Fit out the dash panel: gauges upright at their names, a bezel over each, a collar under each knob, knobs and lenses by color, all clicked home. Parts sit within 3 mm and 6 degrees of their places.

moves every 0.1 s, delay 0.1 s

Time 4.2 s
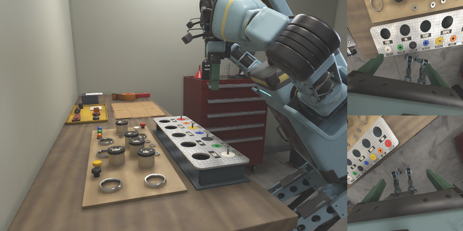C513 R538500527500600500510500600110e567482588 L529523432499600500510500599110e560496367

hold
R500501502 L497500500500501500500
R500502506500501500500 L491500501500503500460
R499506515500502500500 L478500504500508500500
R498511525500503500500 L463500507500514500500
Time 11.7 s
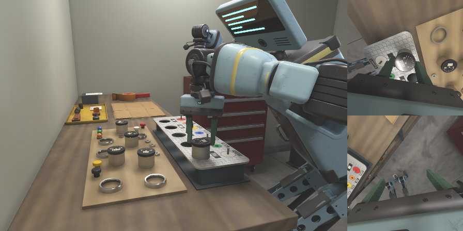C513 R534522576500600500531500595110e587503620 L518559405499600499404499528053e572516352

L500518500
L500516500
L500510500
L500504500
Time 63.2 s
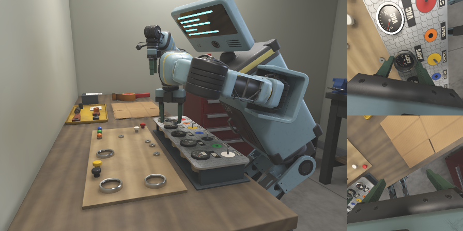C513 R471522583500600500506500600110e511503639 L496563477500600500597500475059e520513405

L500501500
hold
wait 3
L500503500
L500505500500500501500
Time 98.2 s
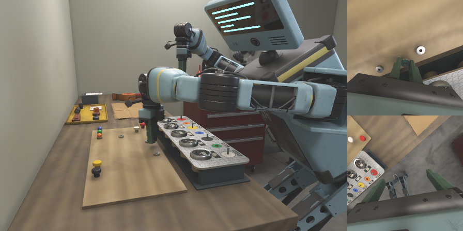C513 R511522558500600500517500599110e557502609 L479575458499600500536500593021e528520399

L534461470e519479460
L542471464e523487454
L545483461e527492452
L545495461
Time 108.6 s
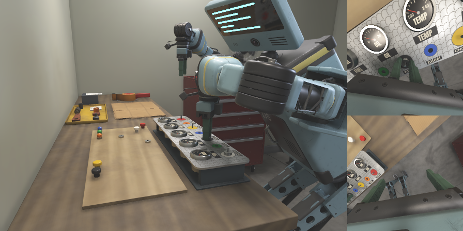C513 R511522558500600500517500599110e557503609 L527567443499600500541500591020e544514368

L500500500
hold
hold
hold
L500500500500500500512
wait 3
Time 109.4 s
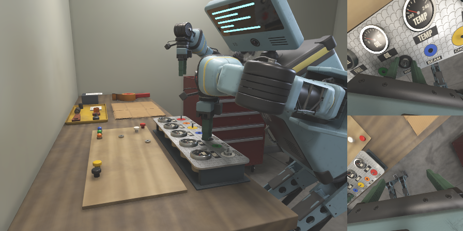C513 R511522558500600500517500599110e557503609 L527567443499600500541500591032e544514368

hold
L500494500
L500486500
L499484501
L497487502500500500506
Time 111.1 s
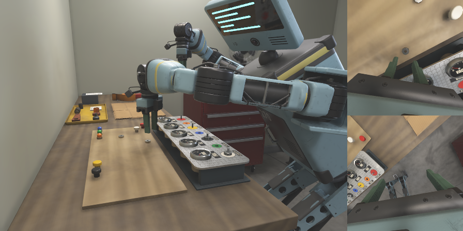C513 R511522559500600500517500599110e557502609 L475571469500600500547500588038e526519411

L498508501
L500503500
hold
hold
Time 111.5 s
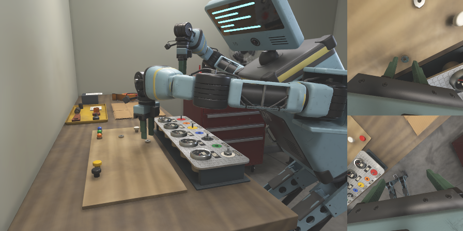C513 R511522558500600500517500599110e557502609 L473576470499600500547500588038e525522412

L500507500
L499514500499500499500e500503503
L499513500
L500507500
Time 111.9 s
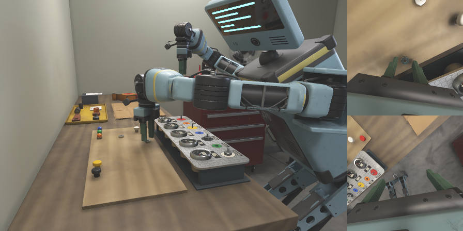C513 R511522558500600500517500599110e557502609 L473579469499600500547500588038e525523413

hold
L500501499
L500501500500500500462
hold
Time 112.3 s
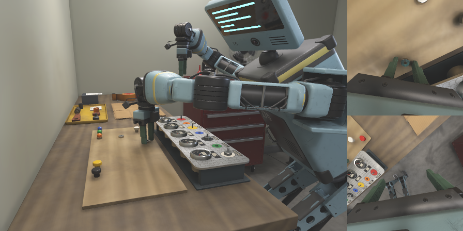C513 R511522558500600500517500599110e557502609 L473581469500600500547501588038e525523413

hold
hold
hold
hold
L501487500
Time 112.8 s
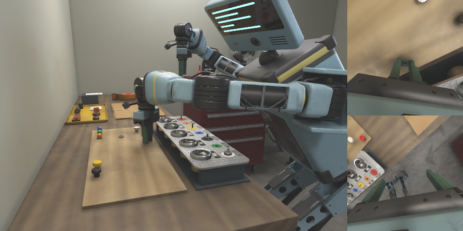C513 R511522558500600500517500599110e557502609 L473581469500600500547501588021e525523413

L503472501
L514460502
L527457504
L539461505e506475484
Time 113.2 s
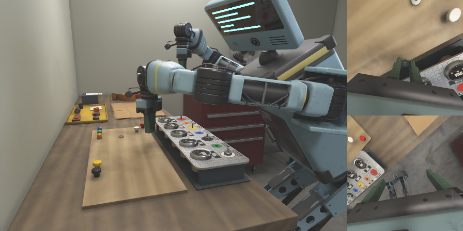C513 R511522558500600500517500599110e557502609 L477568470499600500547501588021e526518412

L548472506e507480481
L552487506e505488484
L551498506e504493487
L550504507
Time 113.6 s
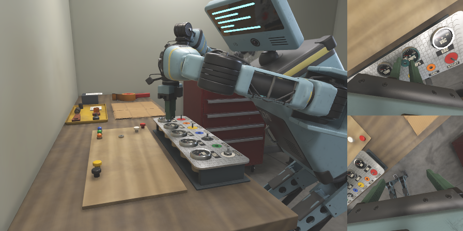C513 R511522558500600500517500599110e557503609 L498558473499600500547501588021e529510404

L547505507
L536505505
L522504503499500499500
L510503501
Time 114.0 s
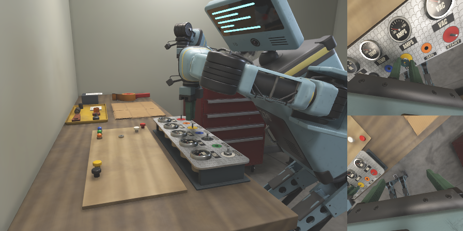C513 R511522558500600500517500599110e557503609 L516560476499600500547500588021e529509400

L503502501
L500502500
hold
hold
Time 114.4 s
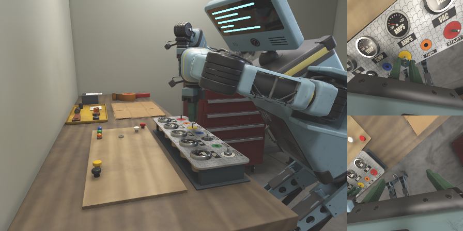C513 R511522558500600500517500599110e557503609 L517560476500600499547501588021e529509401

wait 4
L499503500
L499505500501500500500
L499507500
L500508500
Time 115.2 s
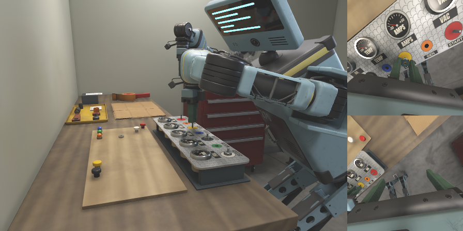C513 R511522558500600500517500599110e557503609 L517562476500600500547500588021e529510400

L500510500
L500512500
L500510500
L500506500
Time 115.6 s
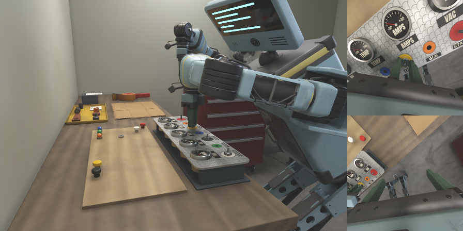C513 R511522558500600500517500599110e557503609 L517567476500600500547500588021e529513400

hold
hold
L500501500500500500511
hold
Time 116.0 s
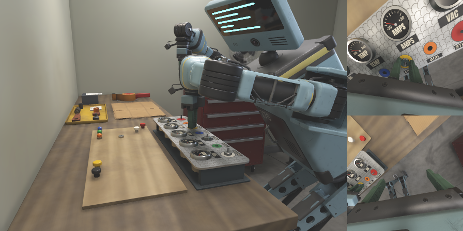C513 R511522558500600500517500599110e557503609 L517567476499600500547500588022e528514400

hold
hold
L500498500e501496499
L500491500e502491500
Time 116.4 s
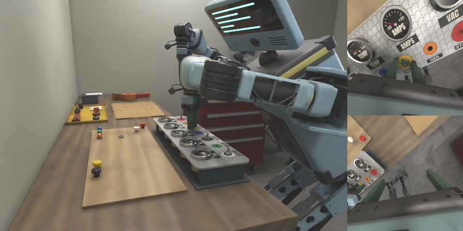C513 R511522558500600500517500599110e557503609 L517568476500600500547500588032e528514400

L500484499
L499483498
L497487494
L491493482
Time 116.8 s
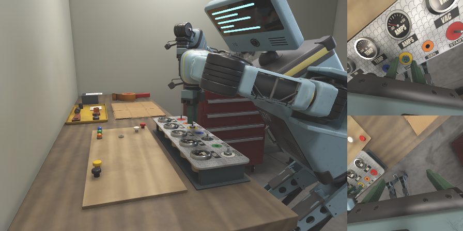C513 R511522558500600500517500599110e557503609 L517562475499600500547500588032e529510400

L484498469500501500506
L478500458
L475500451e514505462
L474500449e515504465
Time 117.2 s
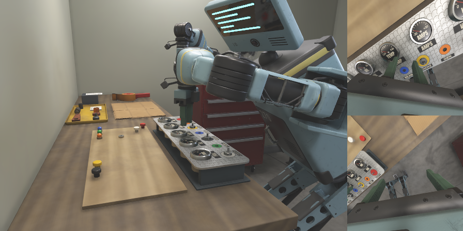C513 R511522558500600500517500599110e557503609 L508561457500600500548500588038e534512385

L474500449e516506467
L475501449500501500500e515506472
L474502448e516506473
L474504449500501501500e515505477
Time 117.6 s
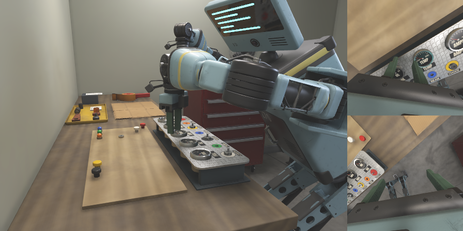C513 R511522558500600500517500599110e557503609 L498561437500600500549500587038e539514375

L474507450
L475507452
L476507455
L483507467
